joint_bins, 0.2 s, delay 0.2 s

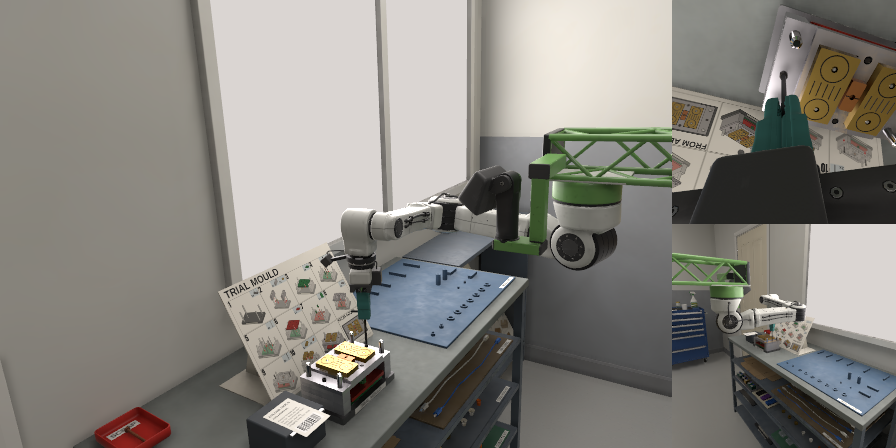R joints 16 91 -81 112 95 -98 -109, 760 269 172, -1 0 -100, -44 90 0, 4. Torso joints 392. Base. Camera 116 1240 717, 57 -78 -26, -81 -58 -6

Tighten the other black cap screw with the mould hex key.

129 133 127 129 131 131 213 0 123 128 128 128
